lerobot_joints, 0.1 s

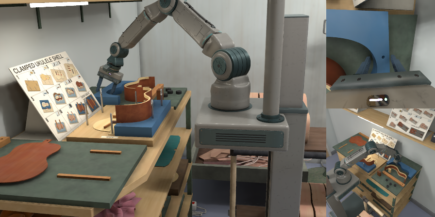R joints 41 50 19 84 -5 27 63, 670 -288 926, 41 0 -91, 91 -1 41, 59. Torso joints 564. Base. Camera 33 1357 1346, 20 -94 -28, -98 -20 -4
{"j1.pos": 41.3, "j2.pos": 50.0, "j3.pos": 19.1, "j4.pos": 84.0, "j5.pos": -5.1, "j6.pos": 26.7, "j7.pos": 63.3, "grip.pos": 54, "t1.pos": 564.3, "forward.pos": 0.0, "left.pos": 0.0, "turn_left.pos": 0.0}

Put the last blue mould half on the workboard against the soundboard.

{"j1.pos": 41.3, "j2.pos": 48.0, "j3.pos": 19.2, "j4.pos": 83.0, "j5.pos": -4.5, "j6.pos": 29.8, "j7.pos": 63.3, "grip.pos": 54, "t1.pos": 564.4, "forward.pos": 0.0, "left.pos": 0.0, "turn_left.pos": 0.0}
